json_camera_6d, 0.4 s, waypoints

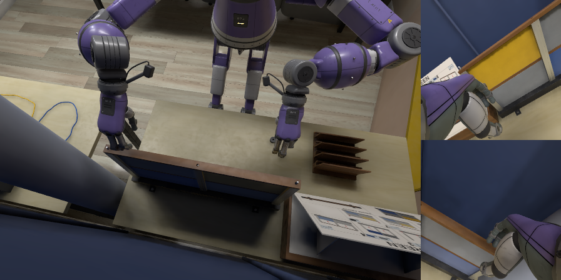R -220 -12 644, 5 43 90, -25 88 -40, 39, tips 15 20 124, 24 74 125, 7 74 125, -10 40 65. L 210 10 738, 2 53 85, 14 -84 52, 41, tips 15 -18 124, 24 -74 125, 6 -75 125, -10 -40 66. Base. Camera 1657, -4 -42 -91
{"right": {"position": [-0.220, -0.012, 0.644], "rotation": [0.966, 0.209, -0.155, -0.255, 0.879, -0.403], "gripper": 0.039, "thumb": [0.015, 0.020, 0.124], "index": [0.024, 0.074, 0.125], "middle": [0.007, 0.074, 0.125], "ring": [-0.010, 0.040, 0.065]}, "left": {"position": [0.210, 0.010, 0.738], "rotation": [-0.989, -0.110, 0.095, 0.143, -0.842, 0.520], "gripper": 0.041, "thumb": [0.015, -0.018, 0.124], "index": [0.024, -0.074, 0.125], "middle": [0.006, -0.075, 0.125], "ring": [-0.010, -0.040, 0.066]}, "base": [0.000, 0.000, 0.000]}

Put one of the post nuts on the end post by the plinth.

{"right": {"position": [-0.284, -0.084, 0.755], "rotation": [0.924, 0.331, -0.194, -0.381, 0.846, -0.372], "gripper": 0.039, "thumb": [0.016, 0.020, 0.124], "index": [0.024, 0.074, 0.125], "middle": [0.007, 0.074, 0.125], "ring": [-0.010, 0.040, 0.065]}, "left": {"position": [0.279, 0.030, 0.873], "rotation": [-0.994, -0.075, 0.080, 0.102, -0.897, 0.429], "gripper": 0.039, "thumb": [0.015, -0.020, 0.124], "index": [0.024, -0.074, 0.125], "middle": [0.006, -0.074, 0.125], "ring": [-0.010, -0.040, 0.067]}, "base": [0.000, 0.000, 0.000]}
